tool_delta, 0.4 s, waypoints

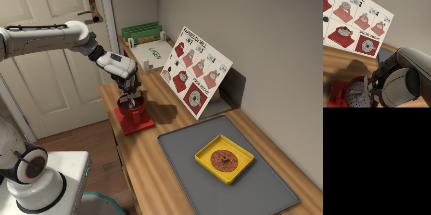R -162 604 813, 4 100 4, 100 -4 -4, 3, tips 21 53 176, 35 82 179, 9 73 176, -14 61 79, -31 60 72. Camera 786, -3 66 75, 100 4 0

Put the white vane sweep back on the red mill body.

R500500516499500500497t504511497i498489497m500500500r499500500l501500500
